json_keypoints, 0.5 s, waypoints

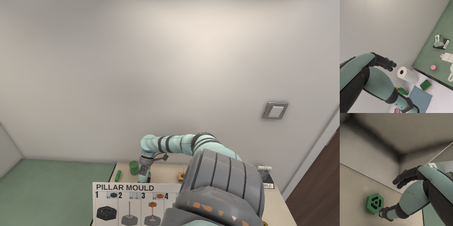R 301 -451 80, 0 1 -100, -3 100 1, 54, tips 13 6 105, 20 72 105, 5 73 105. L 307 468 597, 0 0 -100, -100 0 0, 81, tips 13 10 103, 18 -89 104, 3 -90 105. Base. Head -67 33. Camera 26 -82 786, 32 -77 -55, -92 -39 0
{"right": {"points": [301.1, -452.0, 200.2, 302.0, -487.9, 79.9, 299.8, -414.1, 80.5], "thumb": [12.7, 6.2, 104.5], "index": [20.0, 72.4, 105.4], "middle": [5.3, 72.9, 105.4]}, "left": {"points": [307.4, 468.3, 717.3, 257.2, 468.4, 597.2, 357.8, 468.3, 597.3], "thumb": [12.7, 10.3, 103.3], "index": [17.8, -89.0, 104.3], "middle": [3.4, -89.5, 105.3]}, "base": [0.0, 0.0, 0.000], "head": [-1.174, 0.585]}

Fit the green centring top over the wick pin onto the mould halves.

{"right": {"points": [302.1, -451.4, 149.8, 303.0, -488.4, 29.7, 301.4, -414.1, 29.8], "thumb": [12.6, 7.6, 104.5], "index": [20.0, 71.7, 105.4], "middle": [5.3, 71.5, 105.5]}, "left": {"points": [307.1, 468.6, 717.2, 257.1, 468.7, 597.1, 357.7, 468.6, 597.3]}, "base": [0.0, 0.1, 0.000], "head": [-1.172, 0.584]}
